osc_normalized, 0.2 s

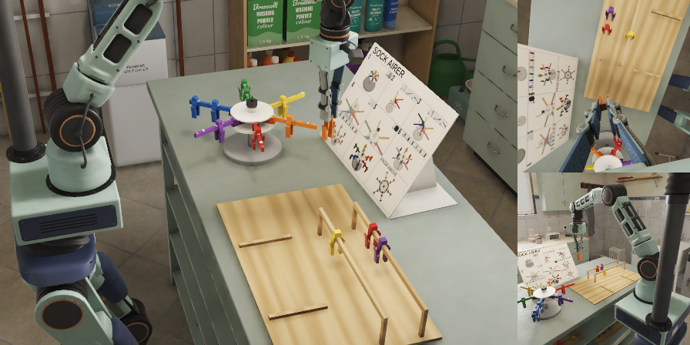R 594 -19 1128, 0 0 -100, -88 -48 0, 14. Base. Camera 7 -1444 1980, 24 80 -55, 96 -28 0

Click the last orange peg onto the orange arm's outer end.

[0.064, 0.352, -0.003, 0.010, 0.005, 0.209, 1.00, 0.000, 0.000, 0.000]
